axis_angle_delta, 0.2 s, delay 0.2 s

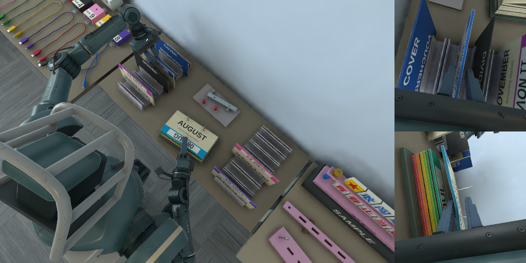R 364 -4 839, 77 63 -9, 10 1 99, 20. L 525 328 863, 0 -50 -86, -100 0 0, 20. Base. Camera 161 -211 1807, 26 20 -95, 69 -72 4

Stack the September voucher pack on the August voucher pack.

right position: 0.0 0.0 0.0; rotation: 0.15 -0.94 -0.29 0.1; gripper: 2.0
left position: 0.0 0.0 0.0; gripper: 0.0
base: 0.0 0.0 0.0
